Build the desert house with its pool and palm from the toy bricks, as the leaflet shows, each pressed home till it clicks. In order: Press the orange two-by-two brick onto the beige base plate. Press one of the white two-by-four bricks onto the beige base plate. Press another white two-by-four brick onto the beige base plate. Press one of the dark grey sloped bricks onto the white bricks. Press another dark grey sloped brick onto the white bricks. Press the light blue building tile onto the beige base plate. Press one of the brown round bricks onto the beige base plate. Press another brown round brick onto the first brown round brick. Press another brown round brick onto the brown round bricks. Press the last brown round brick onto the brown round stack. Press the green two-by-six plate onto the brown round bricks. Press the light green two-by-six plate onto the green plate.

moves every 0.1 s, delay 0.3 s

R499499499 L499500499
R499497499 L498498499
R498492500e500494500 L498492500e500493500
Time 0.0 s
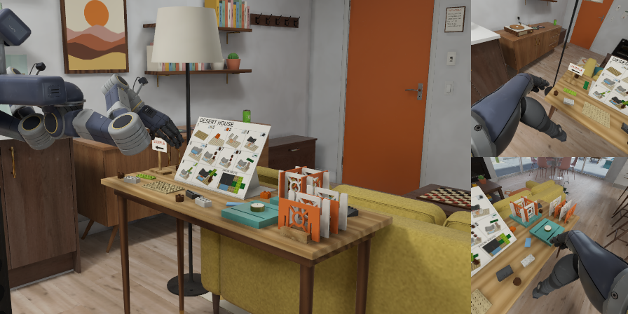C511 R442566658522586546589503454096t515488623i521606624m504606625r487607622l472604602e429550579 L338552719570571506507501400096t515512623i521394624m504394625r487393622l472396602e342557638

R498486500e500486500 L499485500e500486499
R498480499e500481499 L498480500e500482499
R499475499e500478500 L498476499e501478501
R499474500e501478501 L499475499e500477501
R498477500e500479500 L499477499e500479500
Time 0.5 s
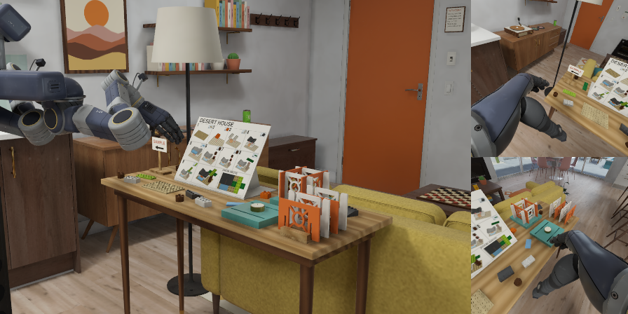C511 R442562658521586546589503454096t515488623i521606624m504606625r487607622l472604602e429546579 L338548719570571505507501400096t515512623i521394624m504394625r487393622l472396602e342554638

R498478499e499480499 L498479500e500479500
R499479499e499481499 L498480500e500480499
R499480499e499481499 L498480499e499481499
R498478500e499479499 L499478499e499480499
R498477499e500479499 L499478499e499478498
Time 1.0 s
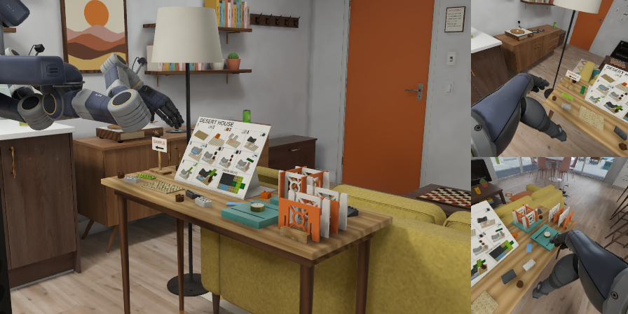C511 R442549658521586546588503454096t515488623i521606624m504606625r487607622l472604602e429534579 L338535719570571505507501400096t515512623i521394624m504394625r487393622l472396602e342542639

R498477499e500479500 L498478499e500479499
R499480500e499481499 L498480499e500481500
R499482500e499483499 L498482500e500483500
R499483499e499484498 L499483500e499484498
R498487499e498485498 L498487499e498487497
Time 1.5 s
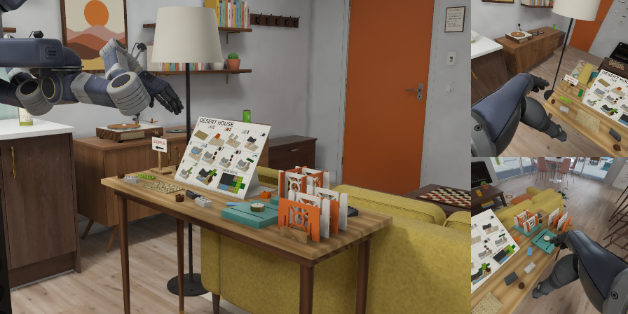C511 R442537658522586546588503453096t515488623i521606624m504606625r487607622l472604602e429523579 L338523719570571506507501400096t515512623i521394624m504394625r487393622l472396602e342530638

R498493499 L498494499
hold
hold
hold
hold
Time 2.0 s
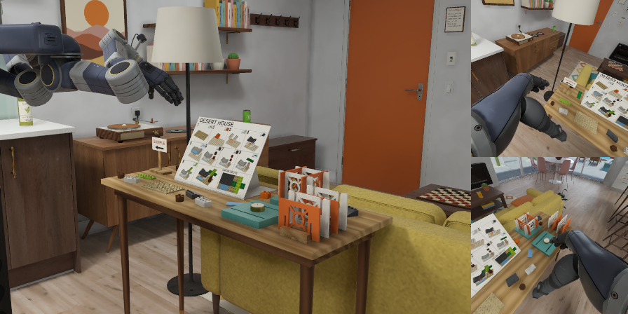C511 R442531658522586546589503454096t515488623i521606624m504606625r487607622l472604602e429515579 L338517719570571505507501400096t515512623i521394624m504394625r487393622l472396602e341522638

hold
Le501511510
Le502524523
Le501530530
L499499500e499529533
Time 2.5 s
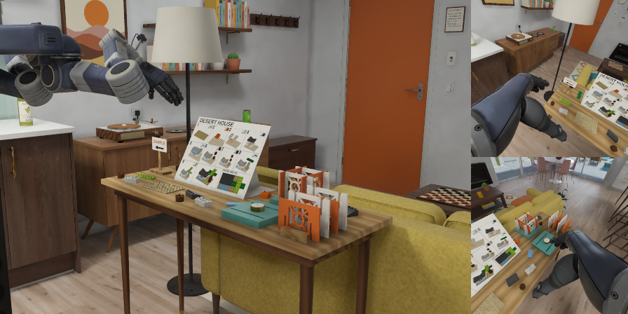C511 R442531658521586546589503454096t515488623i521606624m504606625r487607622l472604602e429515579 L338517719570571505507501400096t515512623i521394624m504394625r487393622l472396602e342523638

Le497526533
Le497519525
hold
hold
hold
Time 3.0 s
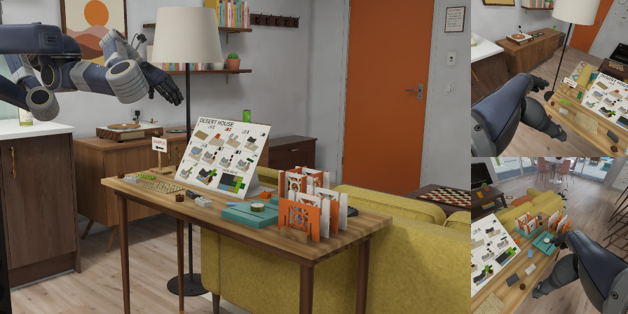C511 R442531658522586546588503454096t515488623i521606624m504606625r487607622l472604602e429515579 L338517719570571506507501400096t515512623i521394624m504394625r487393622l472396602e341537654

hold
R500498501
R502496502500499500500
R504494503501498499500e501506503
R507492504501497499500e503512504 L498500499
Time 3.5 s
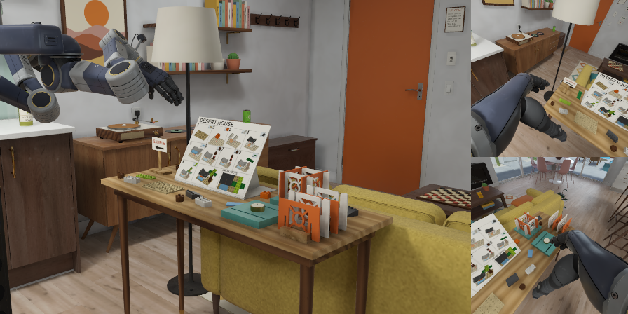C511 R442531658522586546588503453096t515488623i521606624m504606625r487607622l472604602e428515579 L338517719570571506507501400096t515512623i521394624m504394625r487393622l472396602e341539656

R510490505501496499500e503512505
R512489506501496499500e504512507
R515488506501496500500e505513510
R517488505501495500500e505518512
R520488504501494499500e504520513
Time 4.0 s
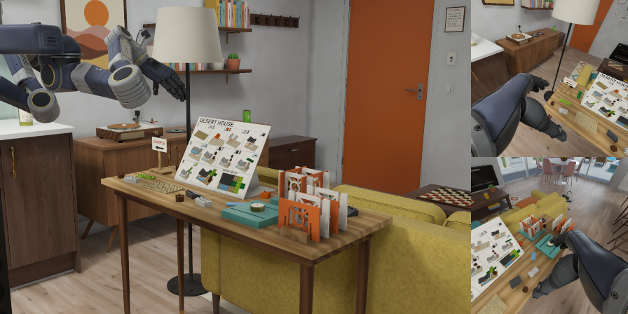C511 R447528661520585548591503458096t515488623i521606624m504606625r487607622l472604602e430518580 L338517719570571505507501400096t515512623i521394624m504394625r487393622l472396602e341539656

R523489502500495500500e504519512
R525491501500495501500e504520515
R526494499500494501500e503523517
R528498498499493501500e502525518
R530503497498492501500e502525523
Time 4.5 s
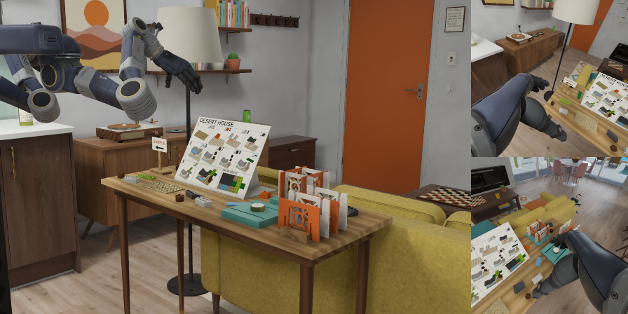C511 R459522663514585550594504467096t515488623i521606624m504606625r487607622l472604602e432527587 L338517719570571505507501400096t515512623i521394624m504394625r487393622l472396602e341539657

R530507498497491501500e501526525
R528510501497489501500e501525529
R525509508497487498500e501524535
R521504518498485494500e501521542
R515494529500483489500e501516548
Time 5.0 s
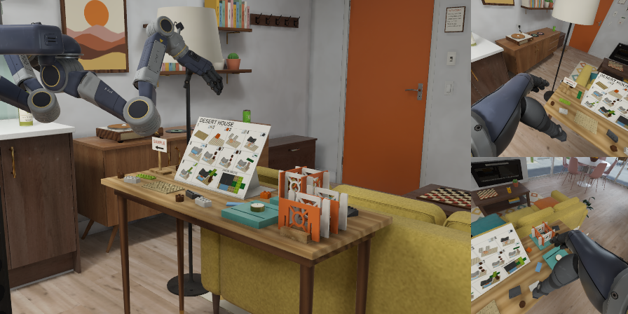C511 R475523663503587549598506483096t515488623i521606624m504606625r487607622l472604602e434540598 L338517719570571505507501400096t515512623i521394624m504394625r487393622l472396602e341539657

R507482538502483485500e500511551
R499472542504484483500e499506552
R494466542506486481500e496502552
R491465540507488481500e492501551
R489467537507489482500e487501552
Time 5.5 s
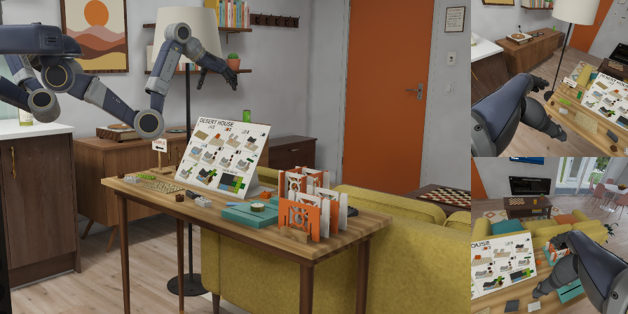C511 R484521677503587549599490513096t515488623i521606624m504606625r487607622l472604602e434549622 L338517719570571506507501400096t515512623i521394624m504394625r487393622l472396602e341539657

R488471535507490484500e482501552
R487476532507492485500e478501550
R487480530506493486500e474500548
R487486528505494488500e470499545
R487492526504495490500e466499542
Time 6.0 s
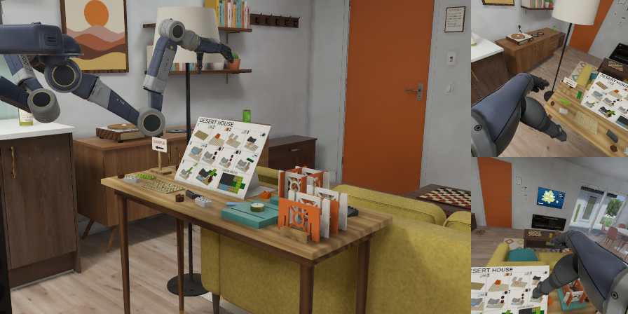C511 R480503699517577562585457530096t515488623i521606624m504606625r487607622l472604602e429550650 L338517719570571506507501400096t515512623i521394624m504394625r487393622l472396602e341539656

R488498523502497491500e463499538
R489502521501498492500e461498535
R490505517500499492500e460496532
R493508511499500492500e459494529
R497510504498502492500e460491525
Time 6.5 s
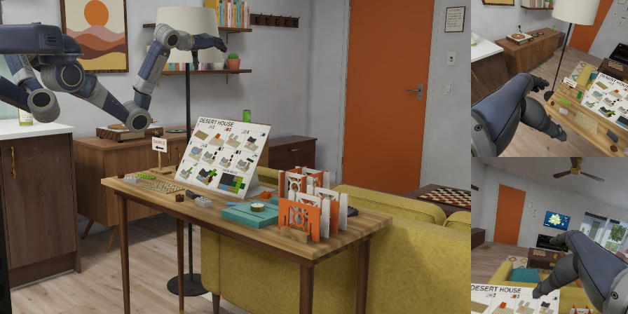C511 R474499714526568569571439534096t515488623i521606624m504606625r487607622l472604602e412549674 L338517719570571506507501400096t515512623i521394624m504394625r487393622l472396602e341539656

R500513497497503493500e463489521
R502516492496504494500e467487518
R504519489495505495500e471486515
R504522488494505496500e473485513
R502525489493504497500e474485511
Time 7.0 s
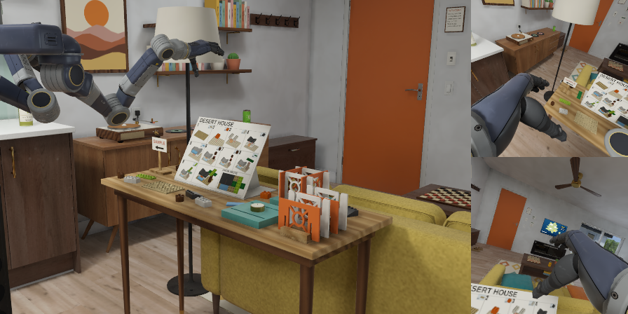C511 R473505717536566566563430535096t515488623i521606624m504606625r487607622l472604602e391545689 L338517719570571505507501400096t515512623i521394624m504394625r487393622l472396602e341539656

R500527490492504498500e476485509
R498529491491503499500e477486508
R495529492491502500500e480487506
R493528494492502500500e481488504
R492527495492501501500e483489503
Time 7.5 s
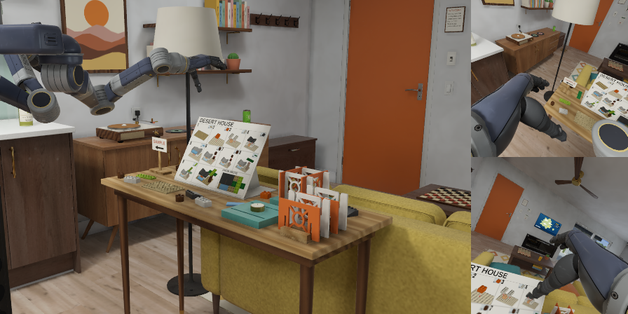C511 R476519711545571554562431538096t515488623i521606624m504606625r487607622l472604602e376537695 L338517719570571505507501400096t515512623i521394624m504394625r487393622l472396602e341539656

R492525496492500501500e487491502
R492523497493500501500e487491502
R492519497494500501500e490492501
R492514498495499501500e492494501
R493511498496499501500e493496501
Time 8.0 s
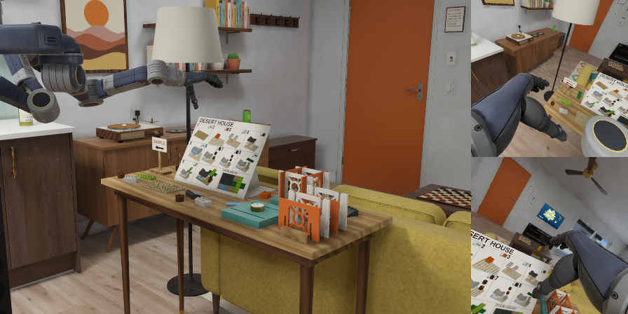C511 R473535708545578542563438547096t515488623i521606624m504606625r487607622l472604602e367531697 L338517719570571505507501400096t515512623i521394624m504394625r487393622l472396602e341539656

R495507499497500500500e495497500
R497503499e499498499
hold
hold
hold
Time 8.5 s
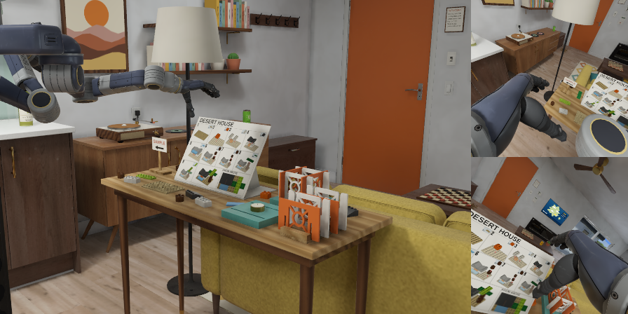C511 R470542707544582536563443552096t515488623i521606624m504606625r487607622l472604602e362528698 L338517719570571505507501400096t515512623i521394624m504394625r487393622l472396602e341539656

hold
R499499500500500500500
R498498499
R497497499
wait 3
L497499505502499502500e501498500
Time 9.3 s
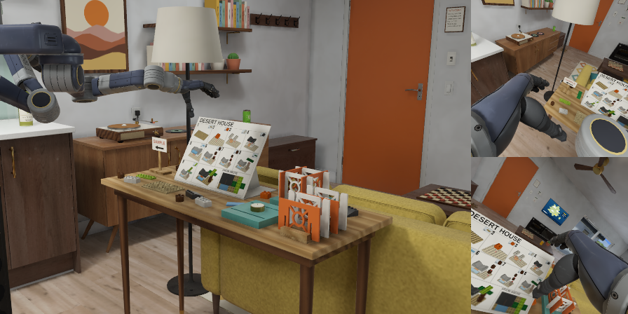C511 R470542707544582536563443552096t515488623i521606624m504606625r487607622l472604602e362528698 L338517719570571505507501400096t515512623i521394624m504394625r487393622l472396602e341539656

L495499513505498505500e502495497
R499499499 L491500520507496509500e502493495
L488501524509495511500e501493494
L484503527510495512500e501500498
L480505530511494513500e497511511
L476507531512493513500e493522517
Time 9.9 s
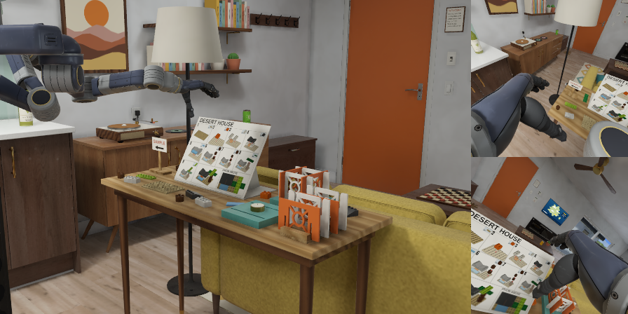C511 R469542707544582536563443552096t515488623i521606624m504606625r487607622l472604602e362528698 L336517725564576512510507401096t515512623i521394624m504394625r487393622l472396602e342537655

L473509531513493513500
L470511530513494512500e484534523
L466514530512494512500e480536524
L463517529510494512500
L461518528509494511500
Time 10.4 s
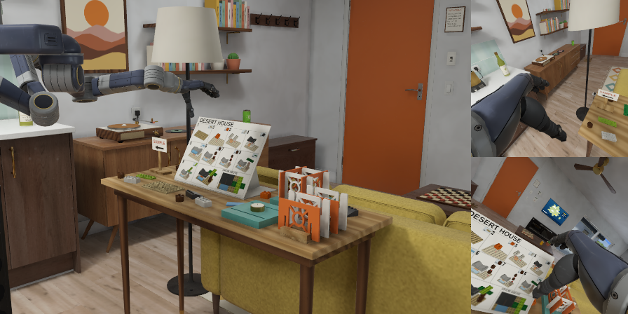C511 R470542707544582536563443552096t515488623i521606624m504606625r487607622l472604602e362528698 L325521742542584535516531406096t515512623i521394624m504394625r487393622l472396602e339543660

L460520527507495509500
L459521526505496508500
L459523524504496507500
L459524523502497506500e479517513
L459525522500497505500e481512515
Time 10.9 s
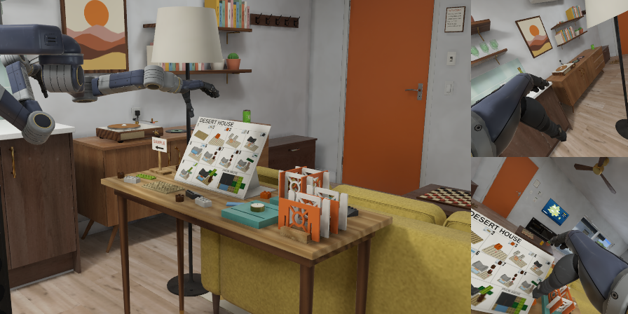C511 R469542707544582536563443552096t515488623i521606624m504606625r487607622l472604602e362528698 L304531759519583553516550415096t515512623i521394624m504394625r487393622l472396602e328560672

L459526521499497504500e481511516
L459527520499497504500e480511515
L460529519499498503500e480510514
L461531518498498503500
L462532518499497504500
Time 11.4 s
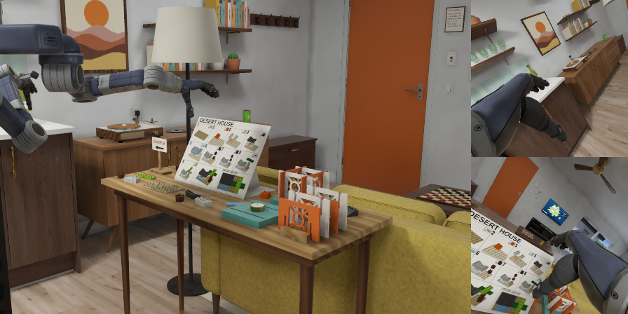C511 R469542707544582536563443552096t515488623i521606624m504606625r487607622l472604602e362528698 L282544773507583555515554417096t515512623i521394624m504394625r487393622l472396602e316569681

L464534517500497504500
L467536516501498504500
L473534513502498505500
L479529511503497505500e488508490
L486522508503498504500e493505491
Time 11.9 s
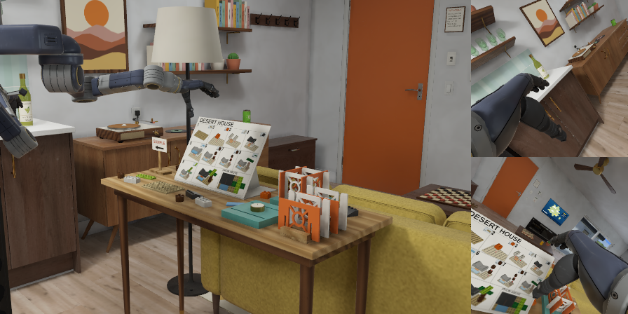C511 R469542707544582536563443552096t515488623i521606624m504606625r487607622l472604602e362528698 L260562783499585553515552416096t515512623i521394624m504394625r487393622l472396602e304575686

R501500498 L493515504503499503500e494505493
R508502496500501501500 L497507501e497503496
R515504492499502501500 L499502500
R515511483499504502500
R510518472499505502500
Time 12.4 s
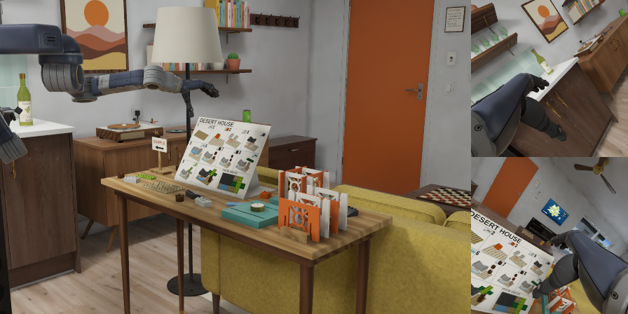C511 R469542707544582536563443552096t515488623i521606624m504606625r487607622l472604602e362528698 L250576789491582556514557419096t515512623i521394624m504394625r487393622l472396602e297579682

R504523465499506501500e507513497
R498526463499507501500e503516495
R494527463499507502500e500517495
R493529465499506502500e500517495 L500499499
R493531467498506503500
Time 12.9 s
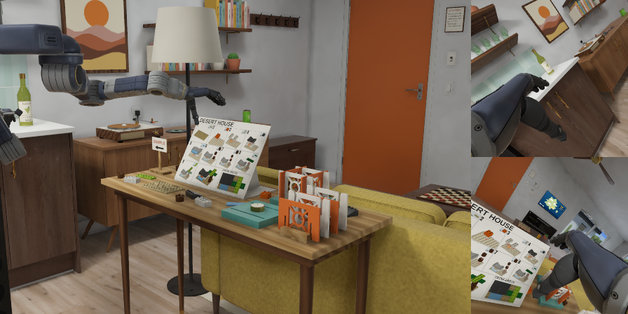C511 R475550696545584531569446548096t515488623i521606624m504606625r487607622l472604602e369531697 L249577789491582557513557419096t515512623i521394624m504394625r487393622l472396602e297580681

R494533469498506504500
R495531475498506504500
R496527481497505504500e498508496
R497521488498504504500e499503498
R499514492e500502499
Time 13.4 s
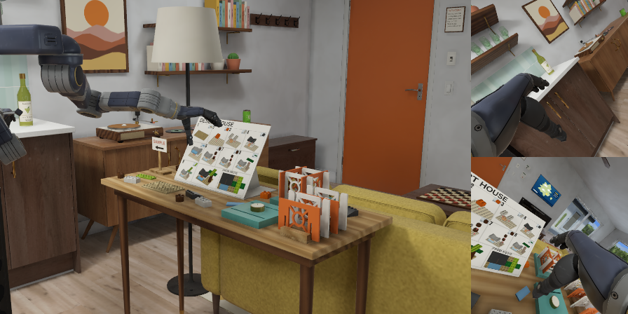C511 R472566677544587524577450541096t515488623i521606624m504606625r487607622l472604602e369541694 L249577789491582557513557419096t515512623i521394624m504394625r487393622l472396602e297580682

R500507497499501501500e500501499
hold
hold
R499499499
hold
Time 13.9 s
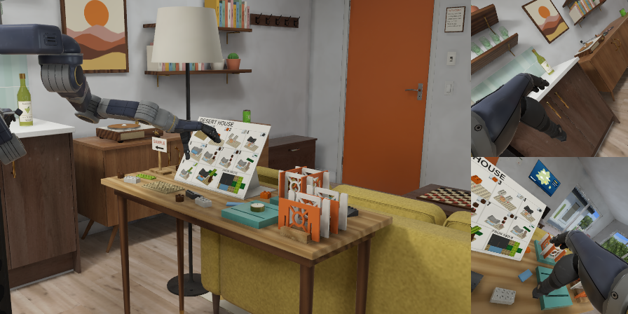C511 R471577671541589519581455537096t515488623i521606624m504606625r487607622l472604602e369544693 L250577789491582557513557419096t515512623i521394624m504394625r487393622l472396602e297580681

hold
R501500499
L499499498
hold
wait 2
B500498500
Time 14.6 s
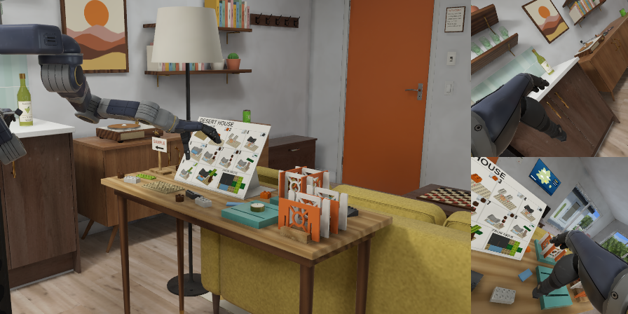C511 R471577671540590518582456537096t515488623i521606624m504606625r487607622l472604602e369544693 L249577789491582557513557419096t515512623i521394624m504394625r487393622l472396602e297580681

B501492501
B502484502
B503475503
B503467503
B504459504
B505452505
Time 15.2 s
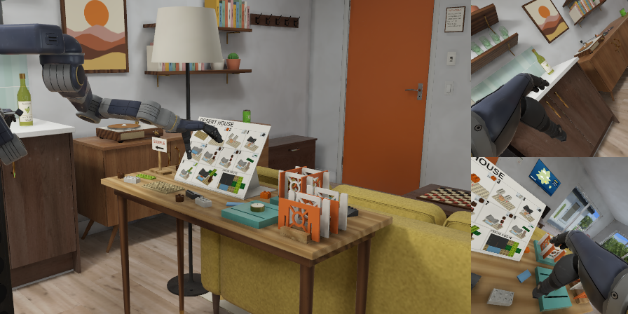C511 R474576671541589518581455538096t515488623i521606624m504606625r487607622l472604602e372544692 L251577788491582556514557419096t515512623i521394624m504394625r487393622l472396602e300580680

B506446505
L501499499 B507442506
B507438506
B507435507
B508432507
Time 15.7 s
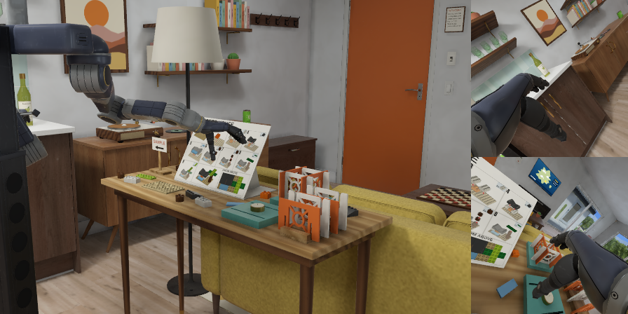C511 R496577668540590519581456539096t515488623i521606624m504606625r487607622l472604602e394544687 L272577781490582556515557419096t515512623i521394624m504394625r487393622l472396602e322580674

B508431507
B507432507
B507434507
B507436507
B507439506
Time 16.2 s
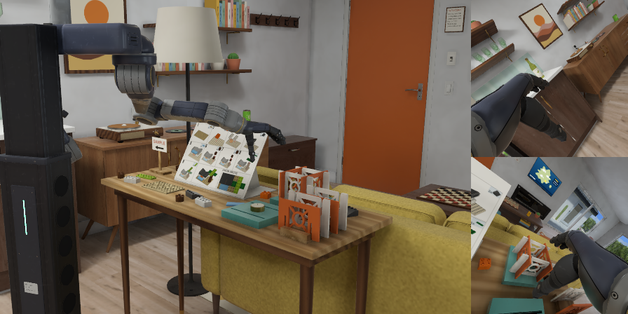C511 R531577664540590520580456541096t515488623i521606624m504606625r487607622l472604602e427544681 L304577772488582556517557420096t515512623i521394624m504394625r487393622l472396602e356580666

B506443505
B506449505
B505456505
B504463504
B503470503
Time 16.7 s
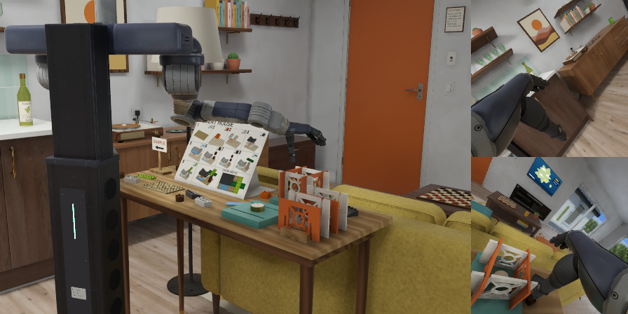C511 R564577661539590521579456543096t515488623i521606624m504606625r487607622l472604602e459544675 L334577763487582556519557420096t515512623i521394624m504394625r487393622l472396602e389580659

B503478502
B502487501
hold
hold
hold
